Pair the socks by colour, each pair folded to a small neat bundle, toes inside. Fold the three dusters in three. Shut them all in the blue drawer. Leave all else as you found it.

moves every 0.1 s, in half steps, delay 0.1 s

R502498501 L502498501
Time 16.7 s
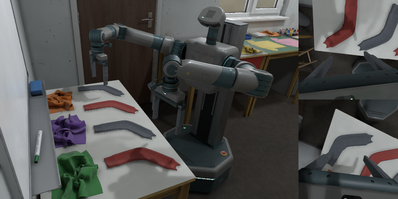C530 R433652572500600500564500423128e456596654 L526644451500600500436500577128e610590453

B503501496
B513503487
B525506475
B536508464
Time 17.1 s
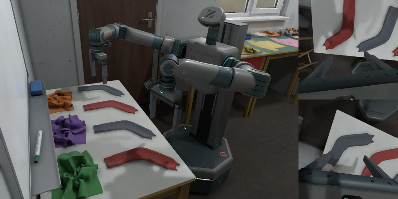C530 R430651575500600500561500421128e454596655 L517644451500600500439500579128e601590449

B544509455
B548509451
B548509450
B545509454
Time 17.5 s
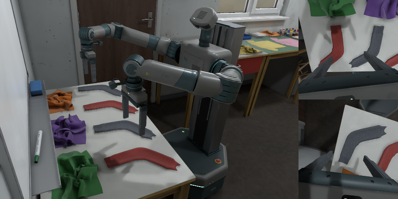C530 R413652585500600500550500413128e449596662 L482645450500600500450500587128e565590437

B538508460
B528506470
B516504483
hold
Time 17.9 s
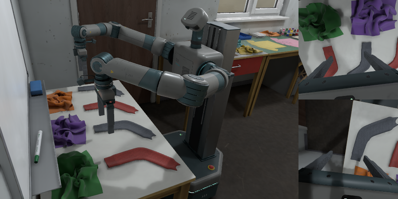C530 R403652593501600500541500409128e446596667 L460645452501600500458500591128e542590432

hold
hold
hold
hold
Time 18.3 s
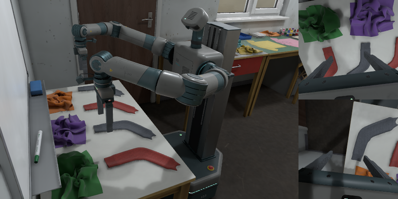C530 R404652594500600500541500409128e446596666 L461644453500600500459500591128e542590432

hold
hold
hold
R503498499500500500493 L502500516500504500493
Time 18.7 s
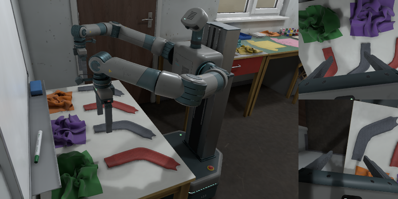C530 R403652593500600500541500409128e446596666 L460644453500600500458500591128e542590432

R503500497500500500486 L502502531500510500486
R504502495500502500500 L503504549500516500500
R507502494500502500493 L505504561500522500493
R507502494 L505504571500526500500
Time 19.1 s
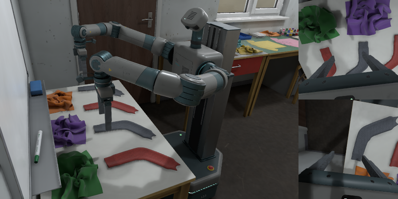C530 R404652593500600500541500409107e446596666 L460645459500600500465500594107e540590433

R508500492500502500493 L505504580500530500493
R506502492500504500500 L506506589500532500500
R507502490500504500493 L504506597500536500493e466496525
R508502491500504500500 L506506604502538501500e462496527
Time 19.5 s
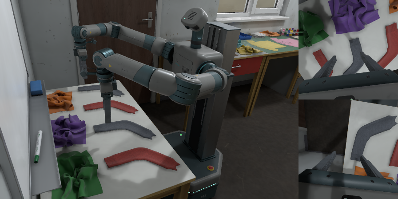C530 R404653591501600500539500408093e446596665 L461646472500600499482501598093e536590435

R508502491499504502493 L506506609502540501493e458494532
R508502491 L506506613502540501500
R509502489499504502493 L507508618500542500493
R510504487500504500500 L505510622500542500500
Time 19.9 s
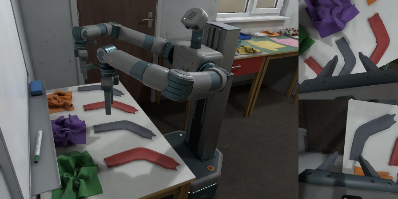C530 R405654590500600500537500407079e446596665 L461647490500600500504500600079e530589441

R510504487500504500494 L505510626500544500494
R508504486500504500500 L505510628502542501500
R510504487500504500493 L505510628503542499493e439500563
R510504487500504500500 L505512628501540498500
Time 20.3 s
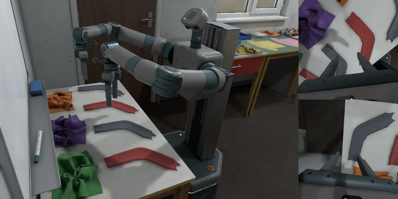C530 R407655588500600500535500406066e445596663 L461649510500600500527501596066e520589449

R510506487500504500493 L503514627500540500493
R510506487 L503514627500538500500
R510508487500504500493 L502516623502534501493
R510508487 L501516620502530501500
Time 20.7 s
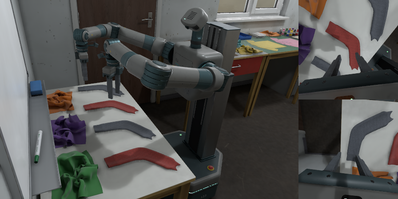C530 R408656586500600500534500406052e445597662 L461652530500600499547501588052e510589461

R508508486500502500493 L501516616502528501493e449506580
R508508486500502500500 L498516612502524501500
R508508486500502500493 L498518608502520501493
R510510487 L497518601502514501500
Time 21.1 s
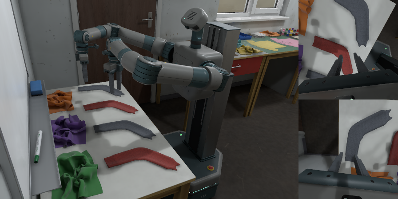C530 R409658584500600500532500405038e444597661 L461655548500600500559500581038e502590475

R508512486 L495522594500510500500
R508518486 L492530590500506500500
R508526486 L491540587
R510532487 L491546579
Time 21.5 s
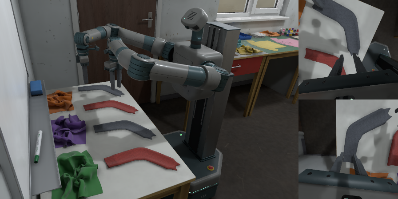C530 R410661582500600500532500405038e444599660 L459659563501600499562500578038e496593487

R509532489 L490544565
R506522492 L495530543
hold
L501504507
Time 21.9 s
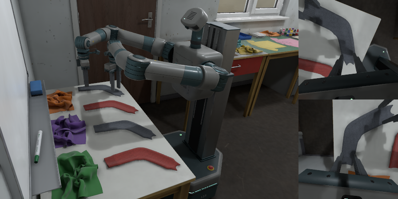C530 R410665580500600500532500405038e443601659 L458665572501600499562500578038e493597495

L502500501
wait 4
R504496500 L503496499
hold
hold
hold
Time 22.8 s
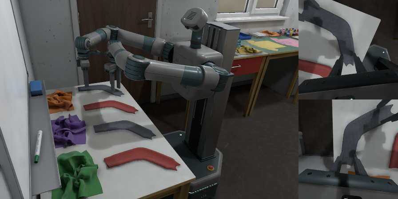C530 R411665580500600500532500405038e443601659 L458665572500600500562500578038e493597495

R503502499 L503502499e501498498
R503506499 L503508499
R503514499 L504514500
R503518499 L504518500
R503522499 L503522499
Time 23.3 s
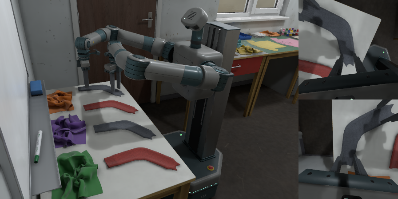C530 R411667580500600500532500405038e443601659 L458667572500600500562500578038e493597495

R503522499 L503522499
R503518499 L503520499
R502514501 L503516499
R502508501
